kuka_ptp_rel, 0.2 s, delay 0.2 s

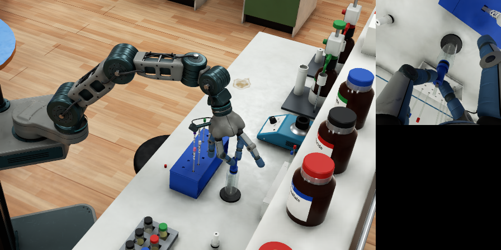R joints 43 -15 38 59 24 62 -83, 634 -448 163, 20 -32 -92, 85 53 0, 9, tips 0 -15 156, 97 0 156, 0 13 156, -98 0 156. Torso joints 581. Camera 99 -1512 1253, 26 73 -63, 95 -30 4

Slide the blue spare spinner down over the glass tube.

PTP_REL {A1 -0.50, A2 0.64, A3 0.85, A4 -1.39, A5 0.60, A6 1.03, A7 -0.81}
GRIP(0.0)
